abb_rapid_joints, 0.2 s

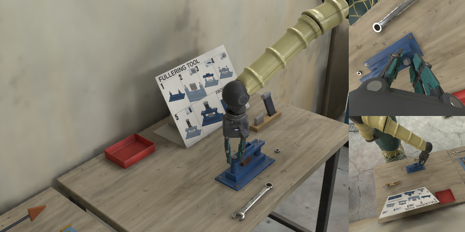R joints 140 -3 44 93 -30 -58 118, 682 168 105, 0 0 -100, 89 46 0, 27. Torso joints 455. Base. Camera 223 1330 988, 44 -74 -50, -87 -48 -5
MoveAbsJ [139.9,-3.1,44.4,92.9,-29.8,-58.4,117.7], vmax, fine, tool0;
g_MoveTo 26.6;
Set_torso [455.3];
Set_base [0.0,0.0,0.0];

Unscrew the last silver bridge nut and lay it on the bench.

MoveAbsJ [143.6,-7.0,39.3,93.1,-21.6,-55.7,138.6], vmax, fine, tool0;
Set_base [-0.1,0.1,0.0];
